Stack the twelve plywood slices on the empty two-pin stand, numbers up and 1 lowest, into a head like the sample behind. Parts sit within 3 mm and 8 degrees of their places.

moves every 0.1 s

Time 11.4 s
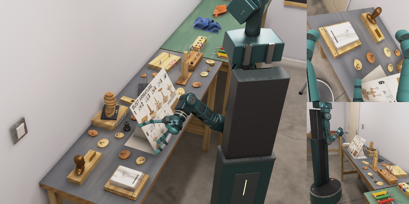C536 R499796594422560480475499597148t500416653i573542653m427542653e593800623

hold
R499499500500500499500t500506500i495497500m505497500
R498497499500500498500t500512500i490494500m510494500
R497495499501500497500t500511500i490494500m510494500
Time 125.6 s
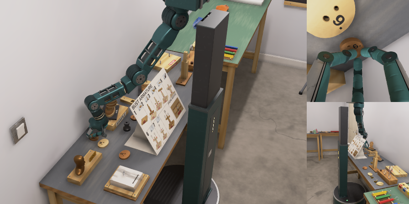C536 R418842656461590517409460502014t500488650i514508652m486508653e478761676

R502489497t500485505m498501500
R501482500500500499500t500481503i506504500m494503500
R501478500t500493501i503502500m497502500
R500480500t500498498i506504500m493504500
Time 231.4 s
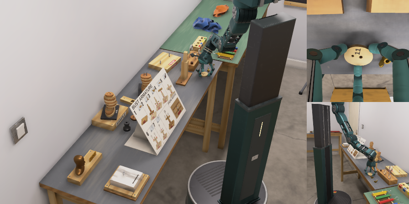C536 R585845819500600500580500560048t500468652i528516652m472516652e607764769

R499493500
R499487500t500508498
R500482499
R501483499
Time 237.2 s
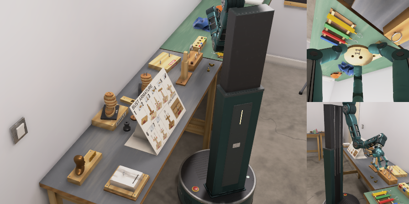C536 R612802866503591542405490528047t500468652i528516651m472516652e601773785

R500497495i488495496 B507501503
Ri488495496 B508501516
Ri488495496 B517502530
R498501502i488495496 B527502545
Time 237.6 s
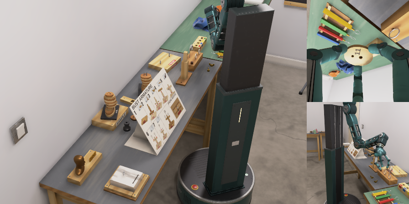C536 R606801868501590543404489524047t500468652i528516651m472516652e597773789

R497503506i488495496 B535503559
Ri488495496 B541504569
R497501502i488495496 B544504576
Ri488495496 B546504577
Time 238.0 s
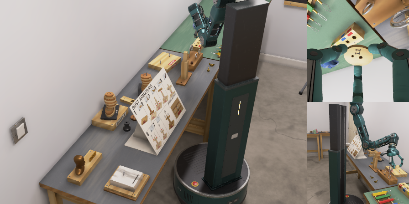C536 R574802882493591541401490506047t500468652i528516651m472516652e581773801

Ri488495496 B545504576
Ri488495496 B543504572
Ri488495496 B539504565
Ri488495496 B534503554
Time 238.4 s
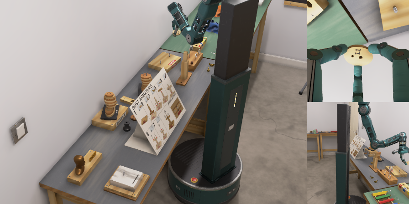C536 R537802886485591539402490485047t500468652i528516651m472516652e561773810

Ri488495496 B526502541
R502499498i488495496 B517502526
R504498498i487495496 B508501513
Ri487495496
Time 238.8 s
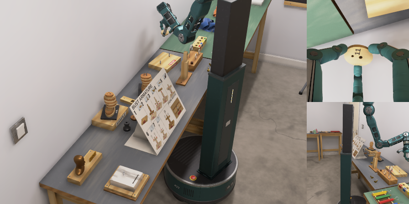C536 R521802887482591538403490476047t500468652i528516651m472516652e552773813

Ri488495496
Ri488495496m513492495
Ri488495496
Ri488496496
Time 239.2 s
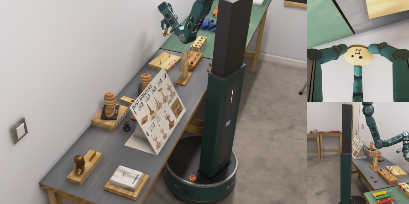C536 R522801887481591538403490476047t500468652i528516651m472516652e552773813

Ri487496496
Ri487496496
Ri487496496
Ri487496496
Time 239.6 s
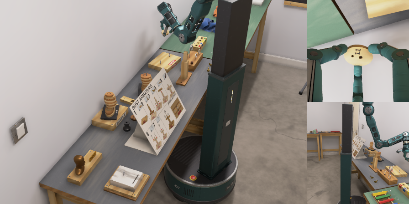C536 R522801887481591538403490476047t500468652i528516651m472516652e552773813

Ri487496496
R499497500500499500500i487496496 B500500500
R498488499501496499500i487496496
R496479494503491497500i487496496
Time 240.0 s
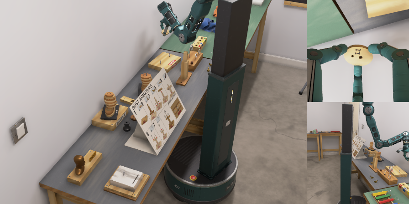C536 R521800887481591538404490474047t500468652i528516651m472516652e552773813

R492473485504482495500i487496496
R488474474505474493500i487496496
R484479464504469491500i487496496
R483486456504467490500i487496496
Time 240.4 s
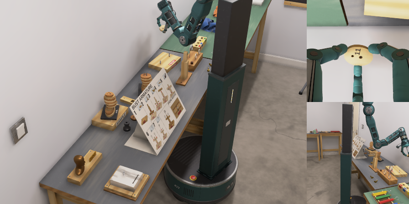C536 R517789877477590536417501444047t500468652i528516651m472516652e553775807

R483493451503466490500i487496496
R484498448503466491500i487496496
R484500446503467492500i487496496
R484502445504467492500i487496496
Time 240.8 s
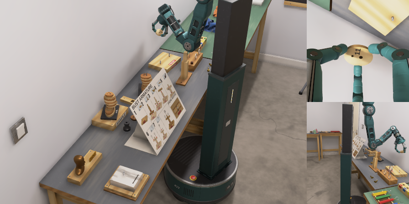C536 R510787856474592529453514413047t500468652i528516651m472516652e559778795

R484503445504467492500i487496496
R484503445503468493500i487496496
R483503445502468493500i487496496
R483504445502468492500i487496496
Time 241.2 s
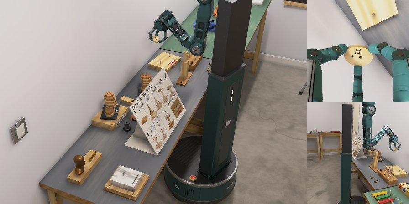C536 R503788833473594522499523403047t500468652i528516651m472516652e568779787

R483505445501468492500i487496496
R484506445501469492500i487496496
R484507444500469491500i487496496
R484508444500468491500i487496496
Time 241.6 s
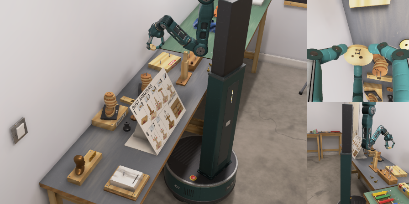C536 R497791810477596513544523413047t500468652i528516651m472516652e570780786

R484510445499468490500i487496496
R485513446498469490500i487496496
R486518447497470489500i487496496
R486522450497472489500i487496496
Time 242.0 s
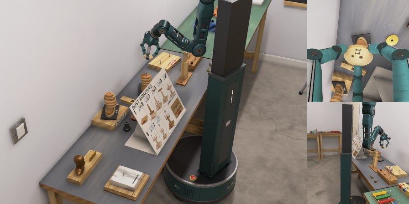C536 R492796787487599505580513441047t500468652i528516651m472516652e566779785

R488526457497476490500i487496496
R490526467497482492500i487496496
R494522479497488494500i487496497
R496515489498494497500i487496497
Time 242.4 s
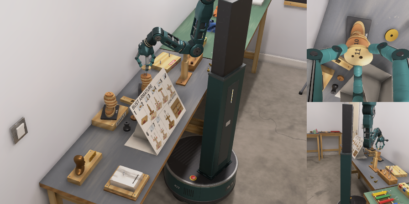C536 R488806773499600500594501465047t500468652i528516652m472516652e561779783

R498508496i487496496
Ri487496496
Ri487496496
Ri487496496
Ri487496496
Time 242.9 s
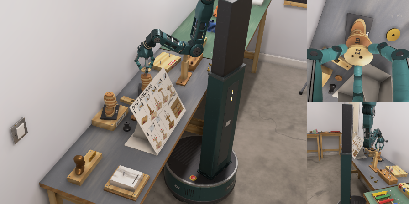C536 R488808771500600499594500467047t500468652i528516652m472516652e561779783

Ri487496496
R500503500i487496496
R500506501501499499500i487496496
R500508501i487496496
R500508500i487496496
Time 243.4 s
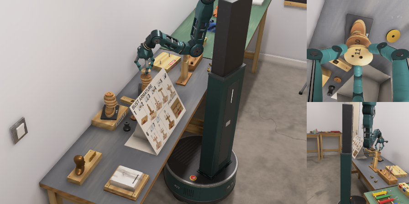C536 R487810772501600500595499468047t500468652i528516652m472516652e562779783

R500508500i487496496
R500507500i487496496
R500508500i487496496
R501511500i487496496
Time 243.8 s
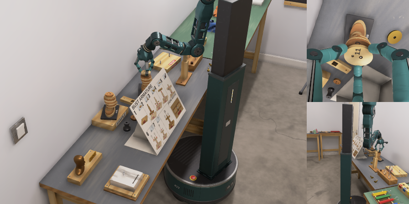C536 R488813772501600500595499468047t500468652i528516652m472516652e563779783

R500510500i487496496
R500507500t500506498i489497496m512493496
Rt500503500i495499499m505497499
Rt500499500i501500500m499500500
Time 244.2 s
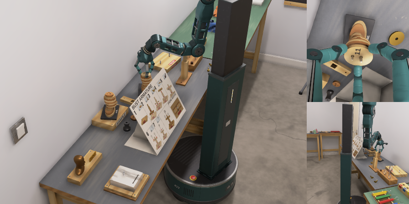C536 R488817772501600500595499468048t500468652i528516652m472516652e564779784

Rt500499500
Rt500498500i501501500m499501500
Rt500498500i502501500m498501500
Rt500496500i504502500m496502500
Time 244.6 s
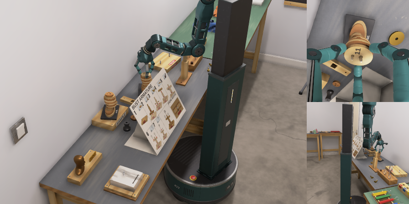C536 R488816772501600500595499468052t500466652i530517652m470517652e564779784

Rt500496500i504502500
Rt500497500i503502500m497502500
Rt500498500
hold
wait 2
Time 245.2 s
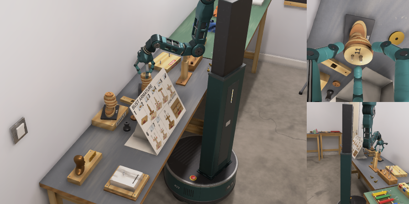C536 R488816772501600500595499468062t500461652i534520652m466520652e564779784

hold
hold
R501500500
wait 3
R500491500
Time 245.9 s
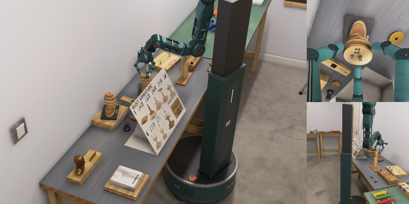C536 R488816772501600500595499468062t500461652i534520652m466520652e564779784

R500480500500501500500t500502500i498499500m502499500
R498467497500503502500t500508500i493496500m507496500
R495460494499507504500t500512500i490494500m510494500
R490465487496516507500t500505500i497498500m504498500
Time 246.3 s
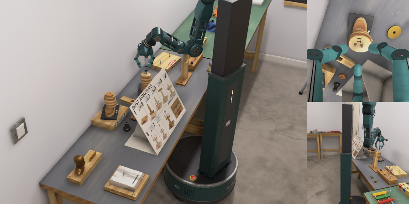C536 R486803770496600499592503461045t500470652i527515652m473515652e560779782

R486478481494525510500t500504499i494497499m505497499
R483494477492530511500t500502500i498499500m501499500
R482505476491531510500t500501500
R482512476489531508500t500505499i494497498m506497498
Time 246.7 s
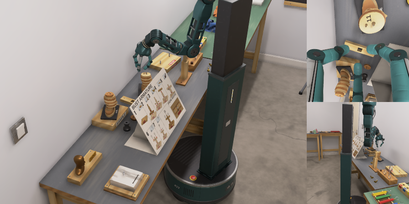C536 R479801760480598492567508426040t500472652i524514652m475514652e555777778

R482516476488531507500t500499500i499500500m500500501
R483519477487531506500t500503499i495497499m504498499
R484521477486530505500t500500501i501501501m499500501
R484521477485530503500t500502500i498499499m503498499
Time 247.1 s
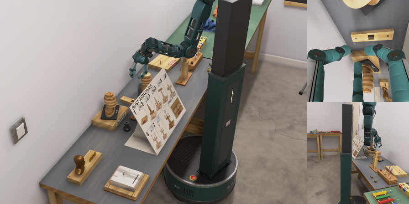C536 R472809751468594485530495405034t500474652i521512652m478513652e551776774

R485521477485531502500t500506498i493496497m508496497
R486520477484530501500t500499501i502501501m499500501
R487520478484530499500t500497501
R488519479483530498500
